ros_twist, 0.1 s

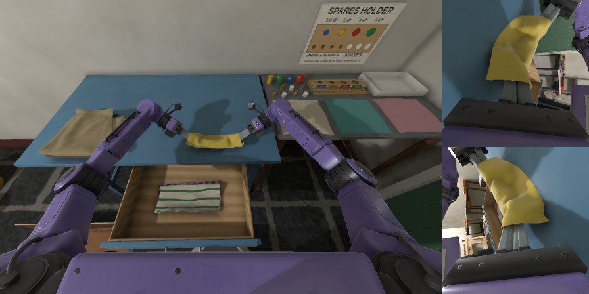R 553 -72 842, -32 79 -52, 56 -29 -78, 4. L 552 120 843, -30 -80 -52, -56 -30 78, 7. Base. Head 0 55. Camera 122 0 1400, 57 0 -82, 0 -100 0

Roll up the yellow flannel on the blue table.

right_twist: {linear: {x: 0.039, y: 0.001, z: -0.017}, angular: {x: 0.00, y: 0.00, z: 0.00}}
right_gripper: {position: 0.006}
left_twist: {linear: {x: 0.036, y: -0.003, z: -0.017}, angular: {x: 0.00, y: 0.00, z: 0.00}}
left_gripper: {position: 0.005}
cmd_vel: {linear: {x: 0.000, y: 0.000}, angular: {z: 0.00}}
head: {pan: 0.00, tilt: 0.00}
